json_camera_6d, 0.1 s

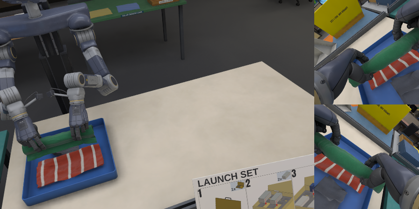R -494 172 1120, 21 73 65, 40 54 -74, 31, tips 16 20 125, 24 67 126, 6 65 125, -10 43 56, -22 42 51. L -347 132 1147, -3 80 60, -20 -59 78, 30, tips 16 -20 125, 24 -67 126, 6 -65 126, -10 -43 56, -22 -42 51. Base. Camera 916, -10 -79 -60
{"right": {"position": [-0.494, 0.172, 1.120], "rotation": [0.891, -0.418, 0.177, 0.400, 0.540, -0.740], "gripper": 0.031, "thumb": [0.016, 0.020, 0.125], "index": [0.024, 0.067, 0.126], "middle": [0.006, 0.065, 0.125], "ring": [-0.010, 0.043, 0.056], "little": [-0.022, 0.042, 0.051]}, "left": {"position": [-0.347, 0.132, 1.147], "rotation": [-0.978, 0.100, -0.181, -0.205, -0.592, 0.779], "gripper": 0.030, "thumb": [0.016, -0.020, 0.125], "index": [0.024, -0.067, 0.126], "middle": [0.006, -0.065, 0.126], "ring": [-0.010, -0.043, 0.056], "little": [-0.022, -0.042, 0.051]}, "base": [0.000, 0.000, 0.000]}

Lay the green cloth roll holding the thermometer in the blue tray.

{"right": {"position": [-0.495, 0.172, 1.126], "rotation": [0.890, -0.422, 0.176, 0.407, 0.558, -0.723], "gripper": 0.016, "thumb": [0.016, 0.042, 0.120], "index": [0.023, 0.056, 0.123], "middle": [0.006, 0.057, 0.122], "ring": [-0.010, 0.043, 0.056], "little": [-0.021, 0.041, 0.052]}, "left": {"position": [-0.348, 0.132, 1.154], "rotation": [-0.978, 0.100, -0.184, -0.206, -0.613, 0.763], "gripper": 0.016, "thumb": [0.016, -0.044, 0.119], "index": [0.022, -0.052, 0.123], "middle": [0.006, -0.054, 0.122], "ring": [-0.010, -0.043, 0.056], "little": [-0.022, -0.042, 0.051]}, "base": [0.000, 0.000, 0.000]}
